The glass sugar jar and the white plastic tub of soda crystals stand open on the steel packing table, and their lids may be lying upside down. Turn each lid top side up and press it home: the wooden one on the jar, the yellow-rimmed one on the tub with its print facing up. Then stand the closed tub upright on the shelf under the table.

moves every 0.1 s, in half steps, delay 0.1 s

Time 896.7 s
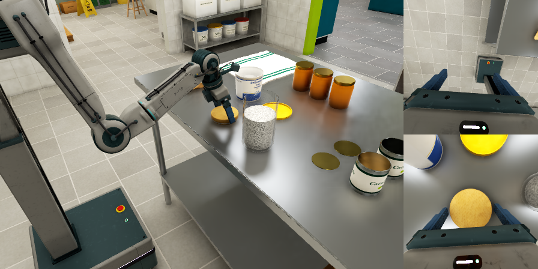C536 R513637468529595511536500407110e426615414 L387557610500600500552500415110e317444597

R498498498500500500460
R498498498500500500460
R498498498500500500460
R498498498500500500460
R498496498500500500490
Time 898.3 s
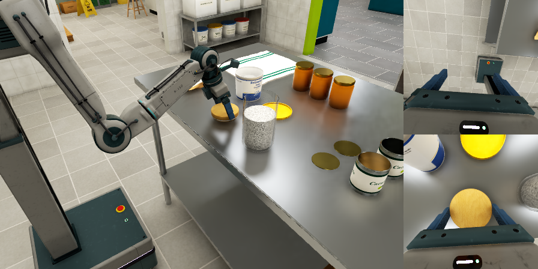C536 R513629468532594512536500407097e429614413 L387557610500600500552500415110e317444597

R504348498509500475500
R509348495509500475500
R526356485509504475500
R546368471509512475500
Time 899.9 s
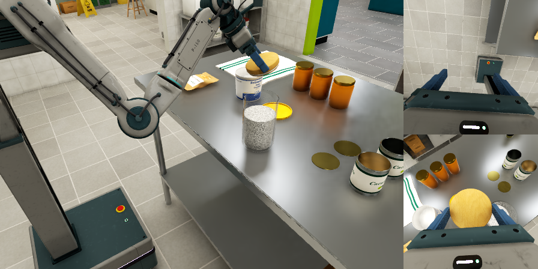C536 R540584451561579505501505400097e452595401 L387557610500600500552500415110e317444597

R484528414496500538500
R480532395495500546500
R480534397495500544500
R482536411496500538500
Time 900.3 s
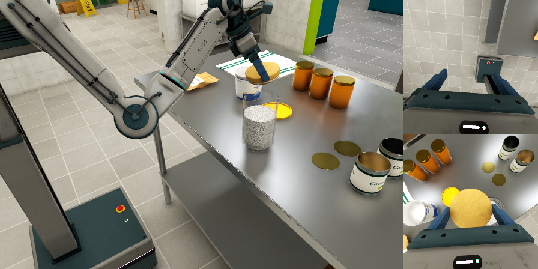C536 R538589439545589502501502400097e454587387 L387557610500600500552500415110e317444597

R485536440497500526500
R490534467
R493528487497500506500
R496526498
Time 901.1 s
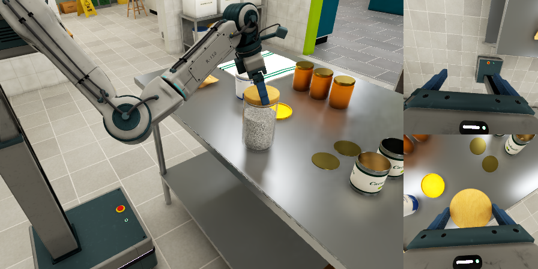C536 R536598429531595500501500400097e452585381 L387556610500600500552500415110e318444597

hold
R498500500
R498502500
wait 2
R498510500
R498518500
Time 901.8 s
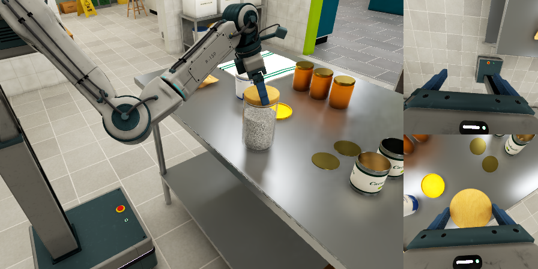C536 R536598429531595500501500400097e452585381 L387556610500600500552500415110e318444597

hold
hold
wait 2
R500504500
R498490500
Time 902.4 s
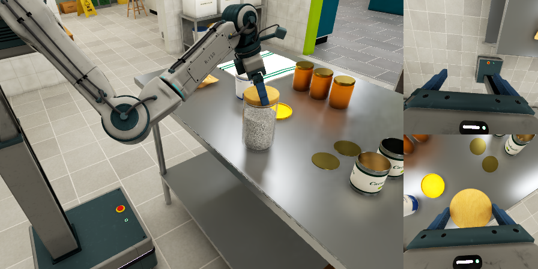C536 R536599429532595500501500400097e452585382 L386557610500600500552500415110e318444597

R498476500
R498464500
R498464500
R496478500
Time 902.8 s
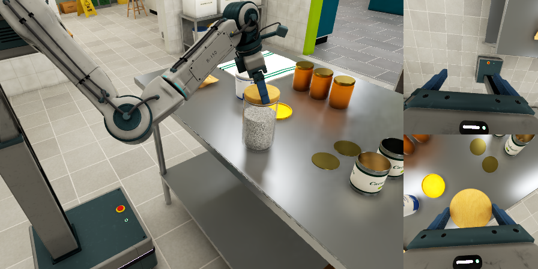C536 R536596429531595500501500400097e453584382 L387556610500600500552500415110e317444597

R496498500
R496512498
R498524498
R498526498
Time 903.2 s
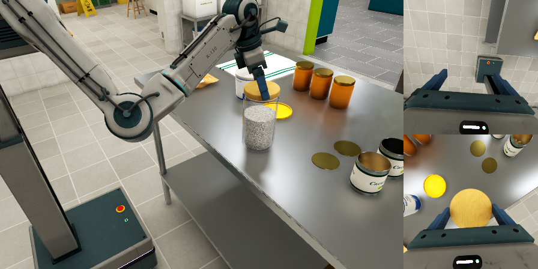C536 R536595429531595500501500400097e453584381 L387556610500600500552500415110e317444597

R498518500
hold
hold
hold
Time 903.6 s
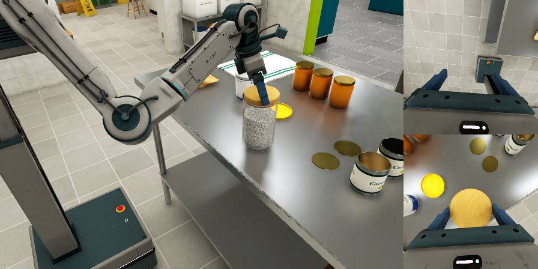C536 R536598429531595500501500400097e452585381 L387556610500600500552500415110e318444597

hold
R498512500
R498520500
R498522500
hold
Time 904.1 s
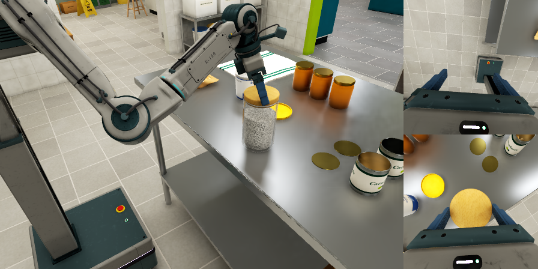C536 R536599429532595500501500400097e452585381 L386556610500600500552500415110e318444597

hold
hold
R500506498
R498492498
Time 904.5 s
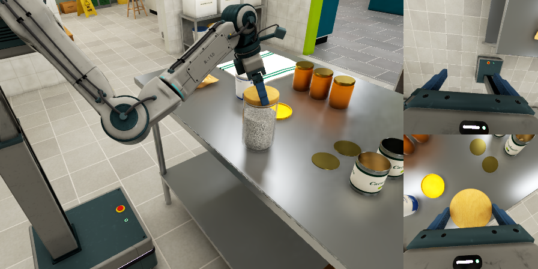C536 R536599429532595500501500400097e452585381 L386557610500600500552500415110e318444597

R498476500
R498464500
R496462500
hold
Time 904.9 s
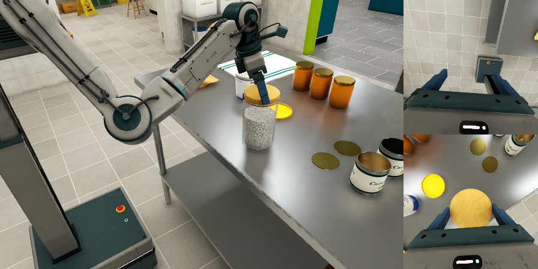C536 R536596429531595500501500400097e453584381 L387556610500600500552500415110e317444597

R496496500
R498512500
R500524500
R498526498
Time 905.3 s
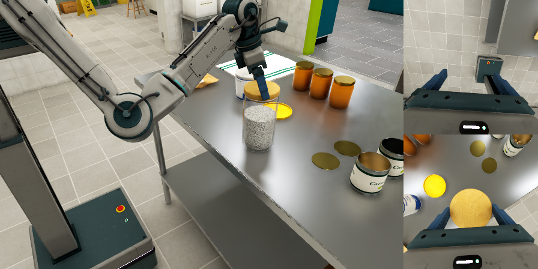C536 R536595429531595500501500400097e453584382 L387556610500600500552500415110e317444597

R498518498
R496508500
hold
hold
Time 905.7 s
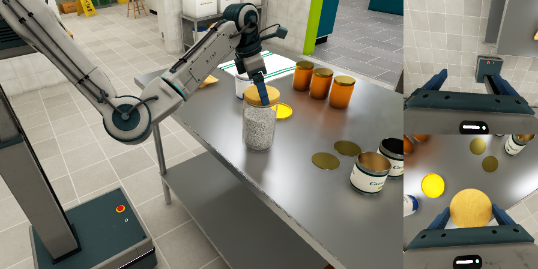C536 R536598429531595500501500400097e452585381 L387556610500600500552500415110e317444597

hold
R498508500
R498514500
R498520500
R498524498
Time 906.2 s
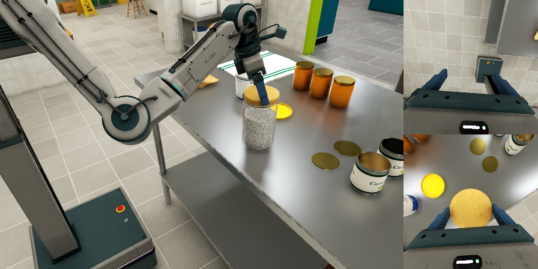C536 R536599429532595500501500400097e452585381 L387556610500600500552500415110e318444597

R498524500
hold
hold
hold
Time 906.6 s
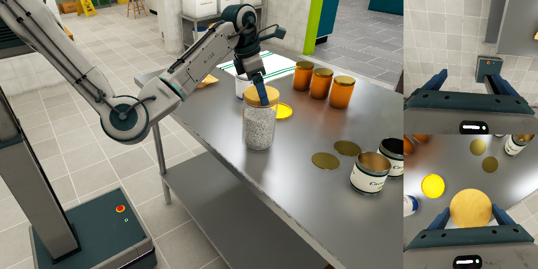C536 R536599429533595500501500400097e452585381 L386557610500600500552500415110e318444597

R498514498
R498504498500500504513
R498502498
hold
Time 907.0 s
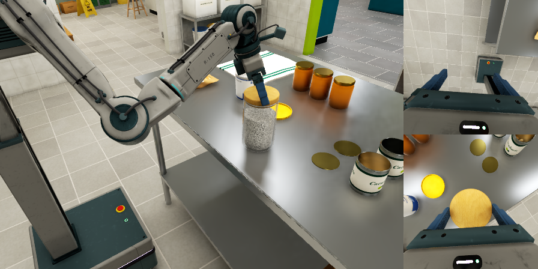C536 R536599429532595500501500400097e452585381 L386557610500600500552500415110e318444597

hold
hold
hold
R496490502
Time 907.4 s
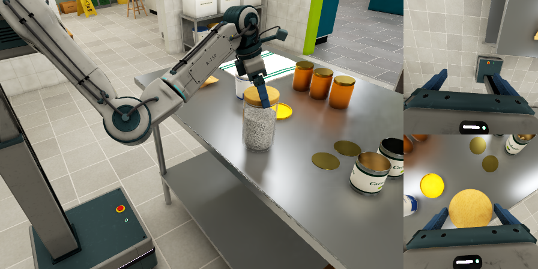C536 R536599428531595500501500400110e452585381 L387556610500600500552500415110e317444597

R502468504
R512446514502498502500
R540448539502496504500
R564468568501492506500
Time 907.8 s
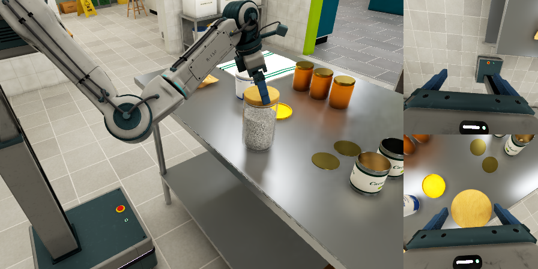C536 R537594430530595500501500400110e456584386 L387556610500600500552500415110e318444597

R582486590501490508500
R588496603499488508460
R590502605499488510460
R587514601499488510460
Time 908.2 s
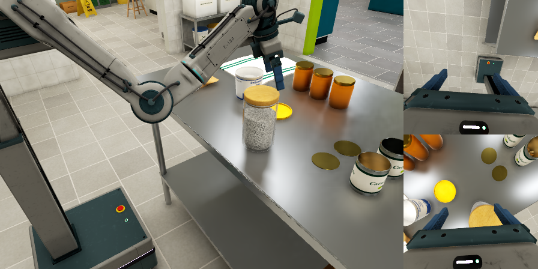C536 R551592443526597503506501400110e466584412 L387557610500600500552500415110e318444597

R576540590498488514500
R562570574498488518460
R538602551495488522460
R519622528495488524460
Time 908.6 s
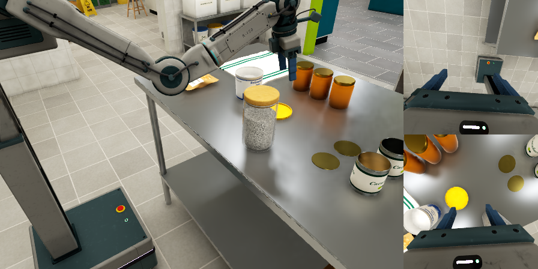C536 R563599458516599503513501401070e473576432 L387557610500600500552500415110e317444597

R503634510493488523460
R496632500493490523461
R492596497496494516500
hold
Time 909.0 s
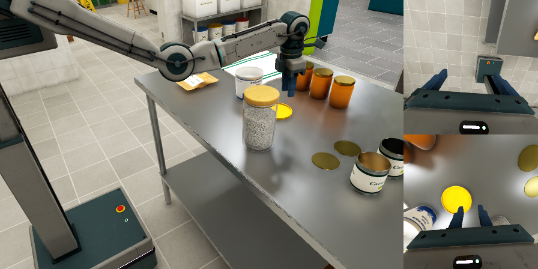C536 R565621460502600501519500402027e476571438 L387557610500600500552500415110e317444597

R494516497
hold
hold
hold
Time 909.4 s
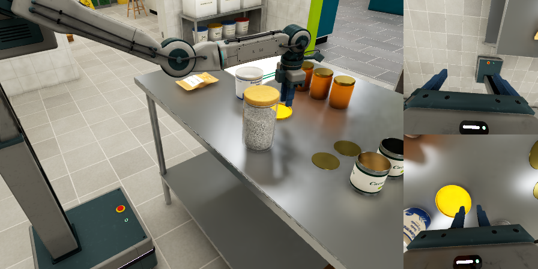C536 R564625460500600500520500402027e476571439 L387556610500600500552500415110e317444597

hold
hold
R496540500
R494578499
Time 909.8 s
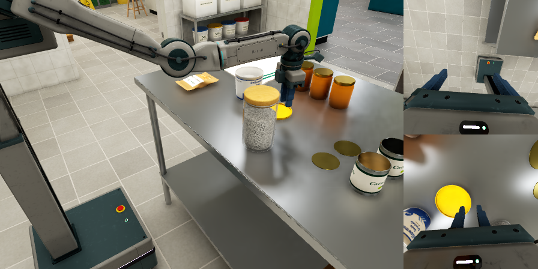C536 R564625460500600500520500402027e476571439 L387557610500600500552500415110e317444597

R492594499
R494578499
R496546498
hold
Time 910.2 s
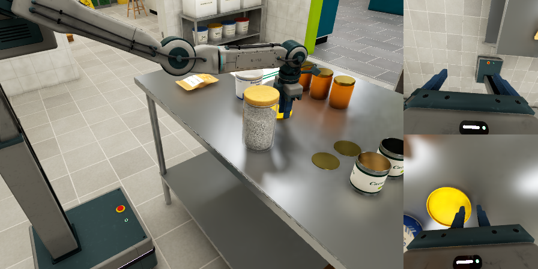C536 R564639460500600500520500402027e476570441 L387557610500600500552500415110e317444597

hold
R496498498500500500494
hold
hold
